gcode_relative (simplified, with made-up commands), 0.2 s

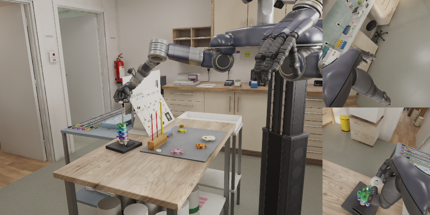R 475 -623 261, 30 27 -91, 65 -76 -1, 14, tips 18 26 106, 18 65 108, 6 44 65, -10 42 58, -22 41 53. L 363 379 499, 0 0 -100, -100 0 0, 96, tips 15 12 123, 21 -106 124, 4 -106 125, -13 -107 122, -28 -104 102. Base. Camera 831 805 565, -38 -90 -23, -92 40 -4

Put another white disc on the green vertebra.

T1 G91 G1 X1.5 Y13.8 Z-1.7 A0.0 B0.0 C0.0 S11.1
T1 M100 (middle) 0.0 0.2 0.9
T1 M100 (ring) 0.0 -0.3 1.2
T2 G91 G1 X0.1 Y-0.3 Z0.1
